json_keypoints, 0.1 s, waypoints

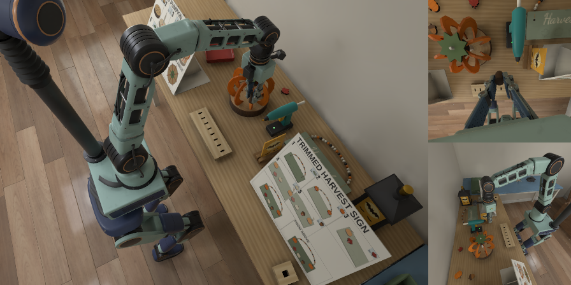R 514 34 226, 0 0 -100, 21 -98 0, 19. Base. Camera 88 -495 1061, 22 43 -87, 89 -45 0
{"arm": {"points": [514.6, 34.1, 346.5, 510.1, 53.0, 226.4, 518.4, 14.4, 226.5]}, "base": [0.0, 0.0, 0.000]}

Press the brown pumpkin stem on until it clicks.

{"arm": {"points": [542.1, 77.3, 360.5, 540.8, 86.3, 240.4, 544.7, 66.7, 240.6]}, "base": [0.4, 0.4, 0.000]}
